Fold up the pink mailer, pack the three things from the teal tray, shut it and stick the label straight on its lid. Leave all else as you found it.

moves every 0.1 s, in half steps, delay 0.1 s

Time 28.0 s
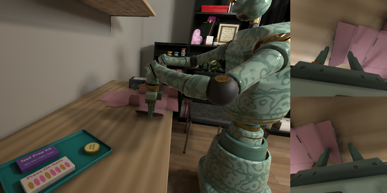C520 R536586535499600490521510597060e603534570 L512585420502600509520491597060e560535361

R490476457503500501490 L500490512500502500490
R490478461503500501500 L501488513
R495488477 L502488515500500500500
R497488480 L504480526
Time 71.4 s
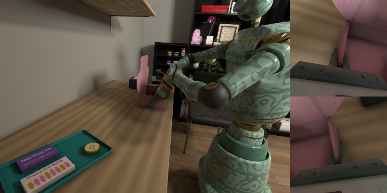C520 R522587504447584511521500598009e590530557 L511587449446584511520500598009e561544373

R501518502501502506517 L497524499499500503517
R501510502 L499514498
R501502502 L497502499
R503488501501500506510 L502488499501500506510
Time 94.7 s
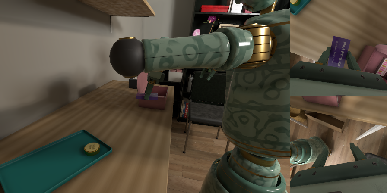C520 R606556508455588487474500596070e702504505 L507560415474596501506500600049e491512345

L554502610502518499500e506514628
L537504613502510499500e515514620
L522504616502506499500e523512610
L511504618502504499500e532516602
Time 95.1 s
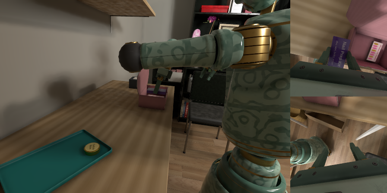C520 R606556508455588487474500596070e702504505 L518561439475597504519501598049e491515373

L506506616503504501500e538520592
L501524600503504501500e541534574
L495546580
L491566546503502501500
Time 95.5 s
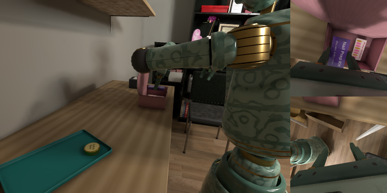C520 R606556508455588487474500596070e702504505 L519565462475597504521501598049e499519394

L490580513
L492584498
L495580496
L499556498
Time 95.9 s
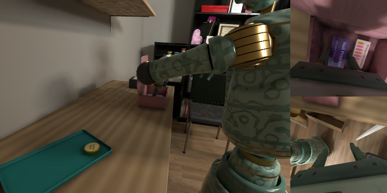C520 R606556508455588487474500596070e702504505 L518582466475597505522500598049e505531396

L499528498
L499510498
hold
hold
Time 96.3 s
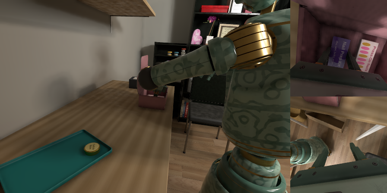C520 R606556508455588487474500596070e702504505 L517588466475597506522500598049e506536395

hold
hold
hold
L501498497
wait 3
L500498500500500500512
hold
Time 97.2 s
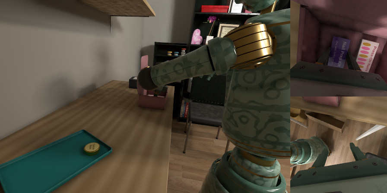C520 R606556508455588487474500596070e702504505 L517588466475597506522500598049e506536394

hold
hold
L503474498
L506430499
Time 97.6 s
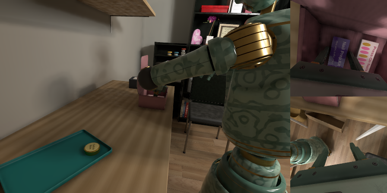C520 R606556508455588487474500596070e702504505 L517588466475597506522500598061e506536394

L508398498e482442513
L508390498e482432513
L506410471500498500497
L498448421500496500500
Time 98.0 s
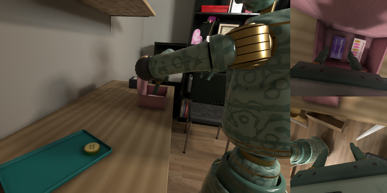C520 R606556508455588487474500596070e702504505 L519569466475597506522500597061e503524396

L494478387
L494486375499496498500
L492486376497494499500e468482398
L486488375497494499500
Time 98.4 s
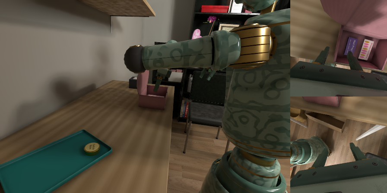C520 R606556508455588487474500596070e702504505 L518561444475596507520499598058e493516380

L474492377497492499500
L461494383497486499500
L446498390497482499500
L433502395497478499500e521494370
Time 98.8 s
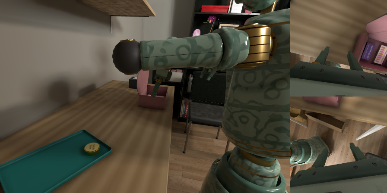C520 R606556508455588487474500596070e702504505 L512560418474596504514499599058e490513354

L426502395498476501500
L427504392500476500500
L433504391500476500500
L436506389498476501500
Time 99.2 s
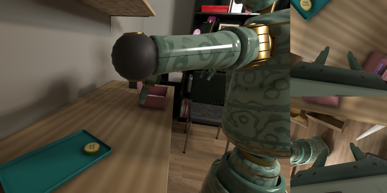C520 R606556508455588487474500596070e702504505 L497560395474597500497499600058e497510324

L440512394498478501500
L437522398498480501500
L441526407498482501500
L448528419498484501500
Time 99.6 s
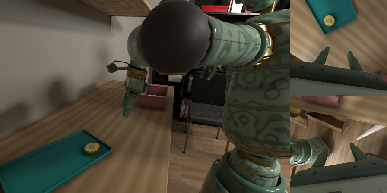C520 R606556508455588487474500596070e702504505 L483564372475597495480500598058e511502304

L460522438500488500500
L474514462500494500500
L488506481498496501500
L496502493
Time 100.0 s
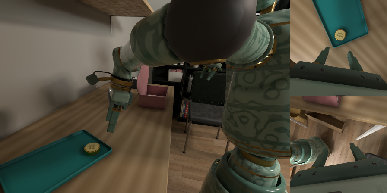C520 R606556508455588487474500596070e702504505 L474569358476597493471500596058e517498299

hold
hold
L502500499
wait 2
L466532490
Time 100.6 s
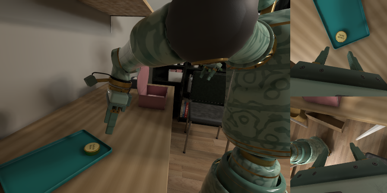C520 R606556508455588487474500596070e702504505 L474569357475597492470501595058e517498299

L435564481
L436578483
L455574488
L477554493
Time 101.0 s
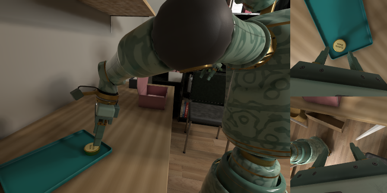C520 R606556508455588487474500596070e702504505 L463581355476597492470501595058e513501302

L493532497
L500514500
hold
hold
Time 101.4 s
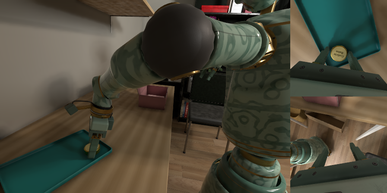C520 R606556508455588487474500596070e702504505 L460589354476597492470501595058e511504305

hold
L502500499500500500496
hold
L500500500500500500496
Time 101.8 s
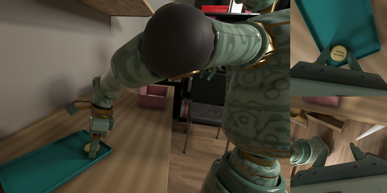C520 R606556508455588487474500596070e702504505 L460589354476597492470501595054e511504305

hold
L500498500501500502496
hold
L502498499500500500496
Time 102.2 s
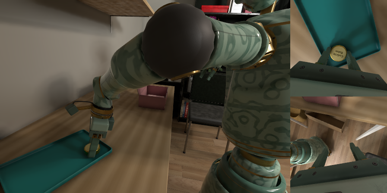C520 R606556508455588487474500596070e702504505 L460589354475596492470500595049e511504305

hold
L500478500
L500438500
L500410500
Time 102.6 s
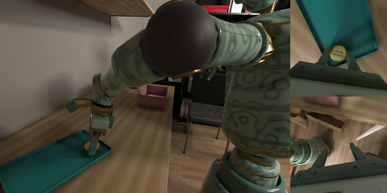C520 R606556508455588487474500596070e702504505 L460585354475597492470500595048e511503304

L500402500e519486481
L500426500e515492486
L500466500e506498494
hold
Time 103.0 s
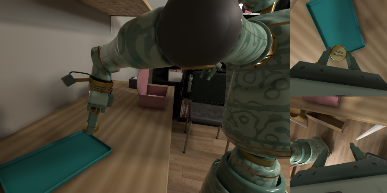C520 R606556508455588487474500596070e702504505 L460568354475596492470500595048e515500300

hold
hold
hold
L533484538502508499500
L567470579502514499500
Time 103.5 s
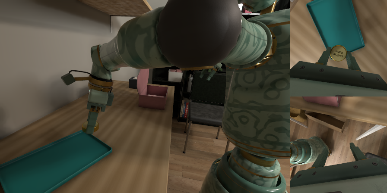C520 R606556508455588487474500596070e702504505 L460568354475597492470500595048e515500300

L580468592500518500500
L581474593499518498500
L579482595499520498500
L580488596500522500500
